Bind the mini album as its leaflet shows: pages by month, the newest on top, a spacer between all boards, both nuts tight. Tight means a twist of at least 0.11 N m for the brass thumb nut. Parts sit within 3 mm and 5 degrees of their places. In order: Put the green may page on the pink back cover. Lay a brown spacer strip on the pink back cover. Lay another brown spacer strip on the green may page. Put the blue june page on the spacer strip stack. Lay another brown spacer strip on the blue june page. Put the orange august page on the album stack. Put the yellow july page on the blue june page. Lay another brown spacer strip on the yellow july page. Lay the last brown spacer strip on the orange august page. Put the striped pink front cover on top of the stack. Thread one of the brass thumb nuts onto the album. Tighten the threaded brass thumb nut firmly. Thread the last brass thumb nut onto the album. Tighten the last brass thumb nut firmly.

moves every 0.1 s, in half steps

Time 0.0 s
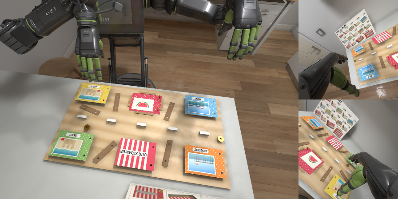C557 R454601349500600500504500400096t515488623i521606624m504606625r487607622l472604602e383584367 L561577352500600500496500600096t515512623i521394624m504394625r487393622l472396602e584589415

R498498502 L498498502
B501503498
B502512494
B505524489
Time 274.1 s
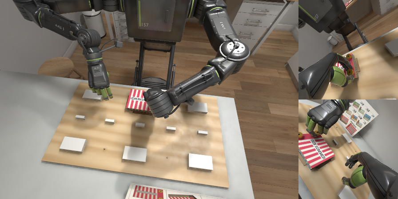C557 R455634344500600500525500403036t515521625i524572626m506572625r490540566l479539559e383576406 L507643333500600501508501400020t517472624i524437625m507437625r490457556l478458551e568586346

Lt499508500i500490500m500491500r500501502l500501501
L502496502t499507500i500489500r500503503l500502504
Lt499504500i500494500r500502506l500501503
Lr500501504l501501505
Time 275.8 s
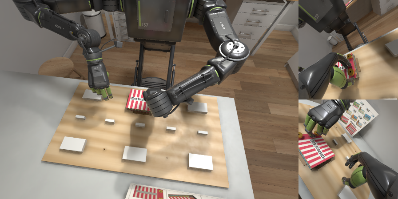C557 R454634344500600500525500403036t515521625i524572626m506572625r490540566l479539559e383576406 L507643333500600501509501400036t515479624i524427625m507428625r490460566l478461560e568586346

L504500500498454500500e541498504
L506504499498406500500
L510502499500388500500e609498523
L506500501500390502500e599490526
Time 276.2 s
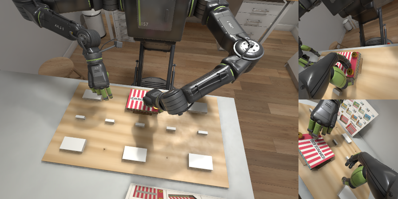C557 R455634344500600500525500403036t515521625i524572626m506572625r490540566l479539559e383576406 L508644333501600499560499420036t515479624i524427625m507428625r490460566l478461560e583585349

L502496502500396502500
L500496502500402502500
L500494502500412502500e553464525
L500496504500422502500e530444517
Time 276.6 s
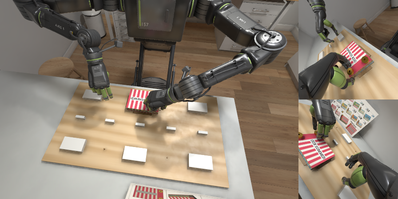C557 R455634344500600500525500403036t515521625i524572626m506572625r490540566l479539559e383576406 L508644333501600500598499481036t515479624i524427625m507428625r490460566l478461560e599580355

L498496504500432502500
L500496504500442502500
L500498504500448502500e492444505
L500498504502448500500
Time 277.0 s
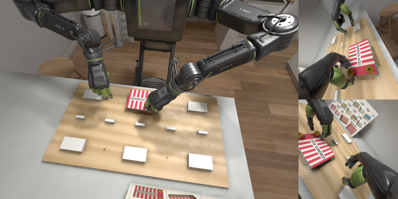C557 R455634344500600500525500403036t515521625i524572626m506572625r490540566l479539559e383576406 L508644333500600499596500528036t515479624i524427625m507428625r490460566l478461560e600567357

L500498504502446500500
L500498504502446500500
L500498502502438500500
L500500502500422498500e474522483
